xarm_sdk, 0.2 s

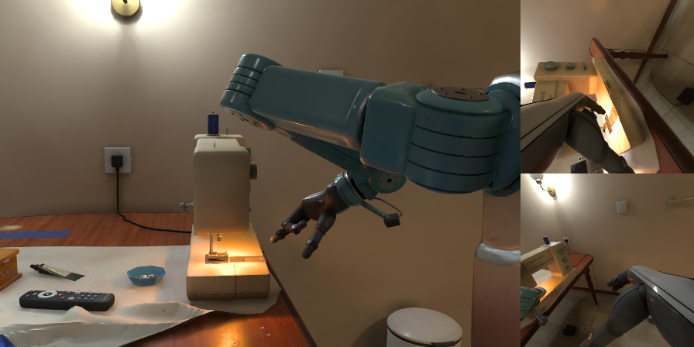R 446 -74 273, -3 74 -67, 100 -3 -9, 96, tips 15 -12 123, 21 106 124, 4 106 125. L 485 319 99, -24 68 -70, -95 -30 3, 72, tips 15 12 123, 16 -105 124, 6 -44 74. Camera -355 522 359, 98 -17 -14, -17 -99 1
right.set_servo_cartesian([446.0, -74.2, 272.9, -172.4, -47.2, 82.4])
right.set_gripper_position(850)
right.move_thumb(15.0, -12.0, 123.1)
right.move_index(21.2, 105.6, 124.3)
right.move_middle(4.0, 106.3, 125.3)
left.set_servo_cartesian([485.1, 318.8, 99.2, 177.4, 45.8, -74.4])
left.set_gripper_position(636)
left.move_thumb(15.2, 12.3, 123.0)
left.move_index(15.6, -105.3, 123.8)
left.move_middle(6.1, -43.9, 74.4)

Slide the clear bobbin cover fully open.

right.set_servo_cartesian([445.9, -74.1, 272.8, -172.4, -47.2, 82.5])
left.set_servo_cartesian([487.0, 330.8, 92.1, 177.3, 45.8, -74.4])
left.move_thumb(15.1, 11.9, 123.1)
left.move_index(15.9, -105.6, 124.2)
left.move_middle(6.0, -43.9, 74.3)
